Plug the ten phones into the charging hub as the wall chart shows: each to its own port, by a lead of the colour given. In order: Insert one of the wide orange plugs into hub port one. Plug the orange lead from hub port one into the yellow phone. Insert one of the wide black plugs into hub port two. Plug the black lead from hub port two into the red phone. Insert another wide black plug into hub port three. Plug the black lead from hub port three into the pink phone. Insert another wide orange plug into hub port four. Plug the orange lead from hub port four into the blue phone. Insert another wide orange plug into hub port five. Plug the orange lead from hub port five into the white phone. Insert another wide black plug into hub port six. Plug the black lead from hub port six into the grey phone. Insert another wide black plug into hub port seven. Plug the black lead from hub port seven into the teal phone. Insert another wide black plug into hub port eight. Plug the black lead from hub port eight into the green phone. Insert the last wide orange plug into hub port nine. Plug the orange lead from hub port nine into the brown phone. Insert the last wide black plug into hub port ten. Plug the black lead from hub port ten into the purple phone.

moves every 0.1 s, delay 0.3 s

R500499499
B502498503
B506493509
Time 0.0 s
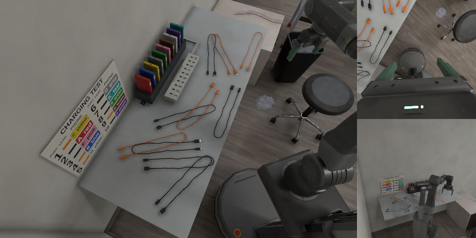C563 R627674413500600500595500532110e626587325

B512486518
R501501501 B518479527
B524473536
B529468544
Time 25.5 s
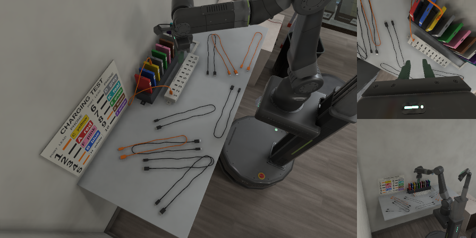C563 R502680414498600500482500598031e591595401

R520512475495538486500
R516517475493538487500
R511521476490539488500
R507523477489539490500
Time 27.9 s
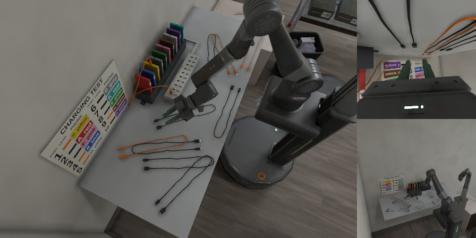C563 R484731367420551469536499407031e564613400

hold
hold
R499503500500500500493
R496508499
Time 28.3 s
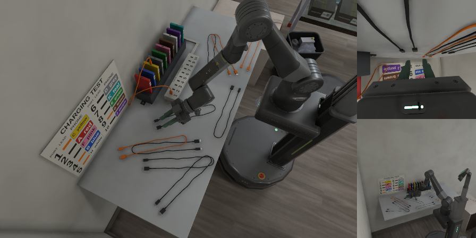C563 R481735366419550469536500407031e559618399

R494511499
R493511498
R494512498
R495510498
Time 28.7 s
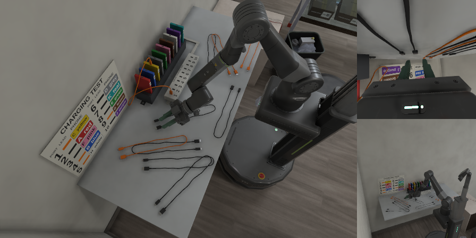C563 R480738365419550469536500407025e557620399

R497507499
R499504500
R500502500
hold
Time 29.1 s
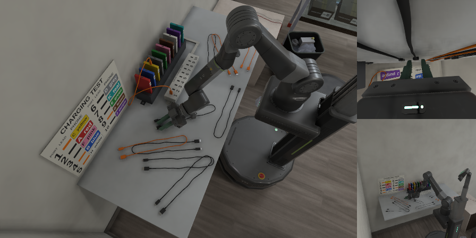C563 R477743364419550469536500407024e553625398

hold
R501498500500500501475
hold
hold
hold
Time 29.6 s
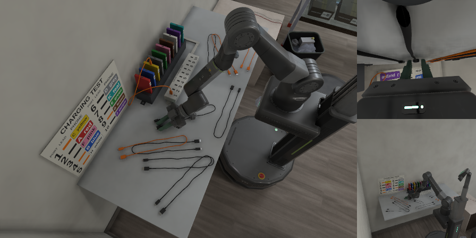C563 R476744364419550469536500407024e552627398

hold
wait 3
R502492501
R505484502
R512473504
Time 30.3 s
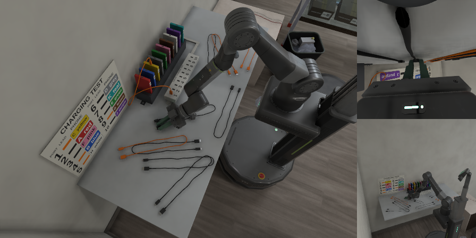C563 R476744364419550469536500407014e552627398

R521465505
R539468507
R553477510
R555482513500498500500
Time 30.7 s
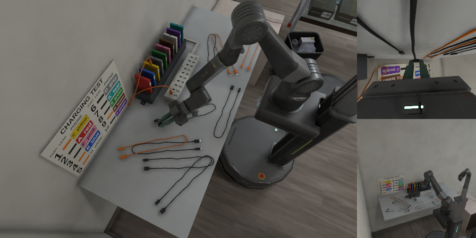C563 R479735365419549469536500407014e557621398

R549485515500494500500
R533489514500486500500
R518494513500478499500
R509497512502476496500
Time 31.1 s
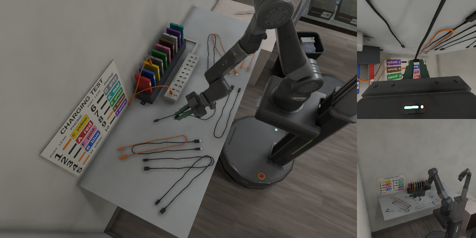C563 R501725370420550467538500407014e571608401

R506498512505476494500
R505497513507474494500
R504497514509471494500
R503498515512467493500
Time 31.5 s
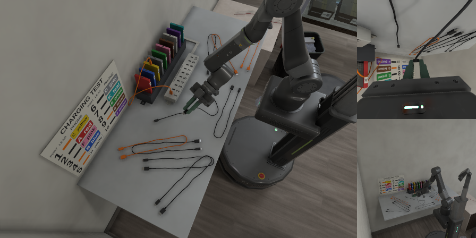C563 R509723375435552445564500424014e578603408

R503499516514464493500
R504499516516462495500
R504498516516462498500
R504498515517462500500
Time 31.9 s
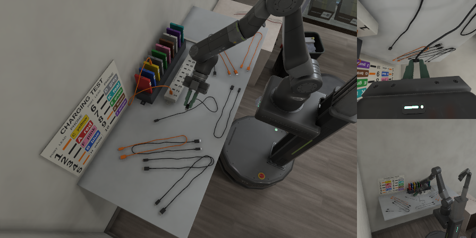C563 R511722381470566431592501461014e578602409

R504499514517462502500
R503499513516462505500
R503500514515461507500
R504500514515461509500
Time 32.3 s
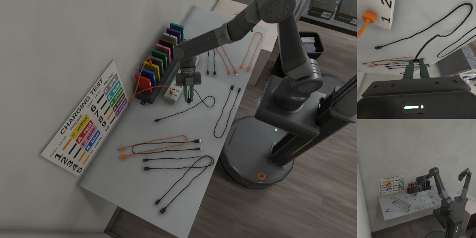C563 R513721388509583444598501517014e573606405

R504500514513462511500
R504500513511463513500
R504500514510463514500
R504500514508462515500
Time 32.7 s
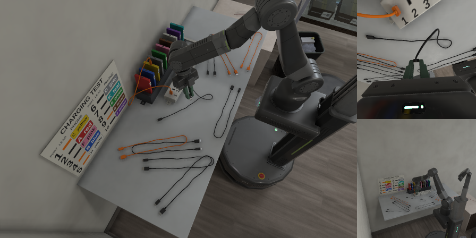C563 R514721394523594475572501569014e572607398

R504500514505462516500
R504501514502463517500
R503501513500464517500
R501502512498466516500
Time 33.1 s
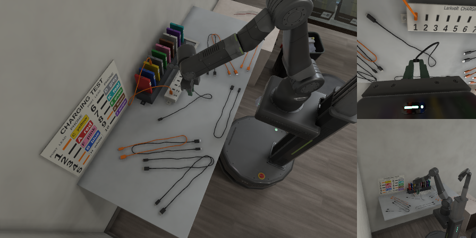C563 R516721400509600497523500597014e579602394

R500503510496468515500
R499505508495471513500
R497504506495473511500
R496504505494475509500
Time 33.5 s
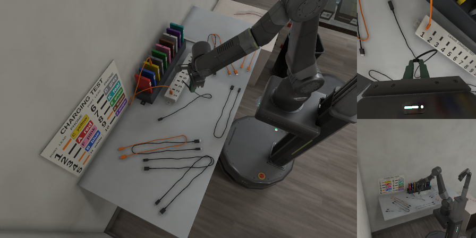C563 R516722405486599495469500595014e587597397

R496505504493476508500
R496506503492475508500
R495507503491474507500
R490509505491476506500
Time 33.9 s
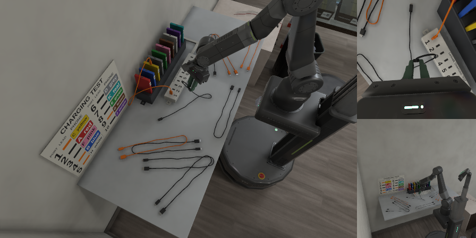C563 R515725407475594479434500575014e587597402

R485512507492481505500
R482510509496489502500
R481505509499496501500
R486502506
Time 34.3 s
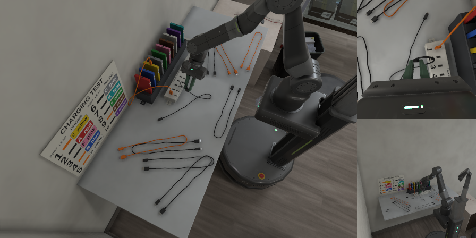C563 R511729409477588458412500547014e579602411

R492501504
R497500502
hold
hold
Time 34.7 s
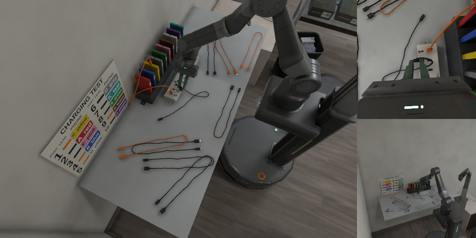C563 R503731413479587455409500541014e571608415

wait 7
R494499503
R488500505
R486501506499499500500
R487500506499499501500
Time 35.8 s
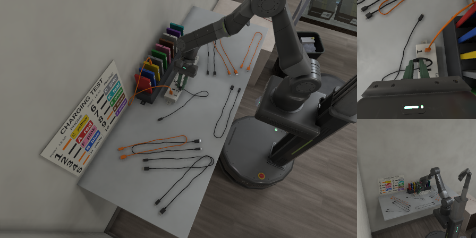C563 R503732413479587455409500542014e571609415

R490500505
R494500504
R497500502
R499502501
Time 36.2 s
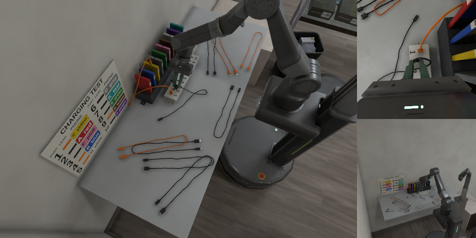C563 R497732416479586454409500541014e567612417

R500503500
R501504500
R501506500
R501508500
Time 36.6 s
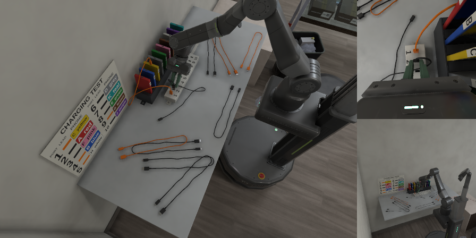C563 R495733417479586454409499541014e566613418

R501509500
R501510500
hold
hold
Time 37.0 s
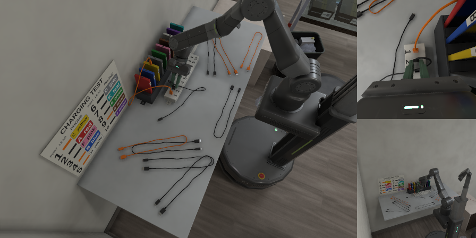C563 R495735417479586453409499541014e565614418

R501502500
R501498500
hold
hold
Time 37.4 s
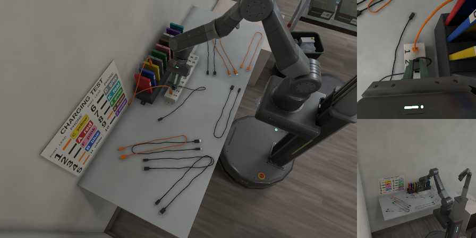C563 R495736417478586453409499541014e564615418

R502498500500500500510
R502498500500500500509
hold
hold
hold
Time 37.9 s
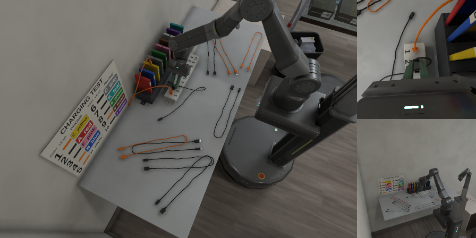C563 R495736417479586454409500541014e564615418

hold
R501496502
R502489505499500500500
R505479510501500499500
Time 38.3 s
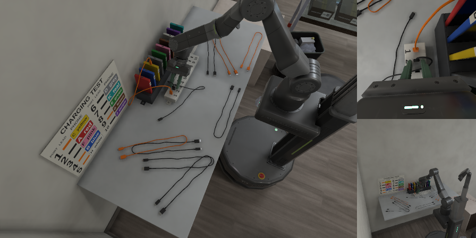C563 R495735417479586454409500541023e564615418

R508467516505500497500
R512461515510503495500
R517462508515508493500
R521472497517515491500
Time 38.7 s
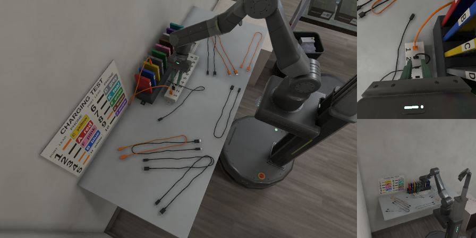C563 R496729420480587455409500541023e567612418

R521485487515522491500
R519496482512527491500
R517499482510529490500
R516500483509530489500
